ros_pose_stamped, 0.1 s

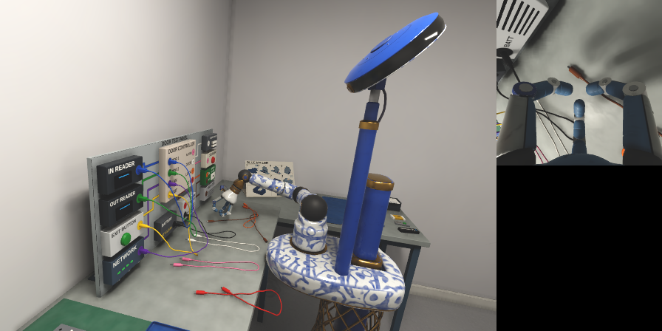R 540 -216 53, 47 24 -85, -77 -37 -53, 23, tips 0 -19 132, 17 10 132, -17 10 132. Base. Camera 137 1055 663, 19 -95 -24, -97 -22 8
pose: {position: {x: 0.5395, y: -0.2157, z: 0.0530}, orientation: {x: -0.815, y: 0.511, z: -0.142, w: 0.235}}
gripper: {position: 0.0231}
thumb: {thumb_x: 0.0000, thumb_y: -0.0192, thumb_z: 0.1325}
index: {index_x: 0.0170, index_y: 0.0100, index_z: 0.1324}
middle: {middle_x: -0.0169, middle_y: 0.0100, middle_z: 0.1323}
base: {forward: 0.0000, left: 0.0000, turn_left: 0.000}

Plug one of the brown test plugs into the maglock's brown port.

pose: {position: {x: 0.5433, y: -0.2141, z: 0.0477}, orientation: {x: -0.815, y: 0.511, z: -0.142, w: 0.235}}
thumb: {thumb_x: 0.0000, thumb_y: -0.0192, thumb_z: 0.1331}
index: {index_x: 0.0170, index_y: 0.0100, index_z: 0.1325}
middle: {middle_x: -0.0169, middle_y: 0.0099, middle_z: 0.1324}
base: {forward: 0.0000, left: -0.0001, turn_left: 0.000}
